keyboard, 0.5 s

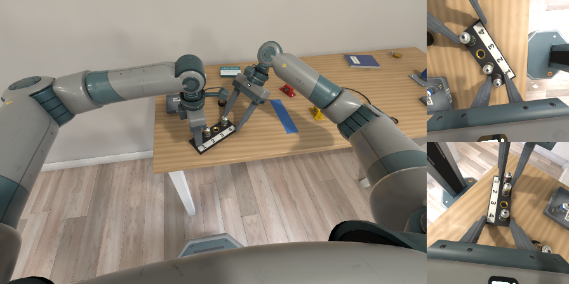R 69 527 462, -43 84 -34, -62 0 79, 70. L -57 522 381, 0 100 0, 23 0 -97, 36. Camera 552, 0 82 57, 100 0 0

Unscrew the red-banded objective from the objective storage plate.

R> x10 L> x36
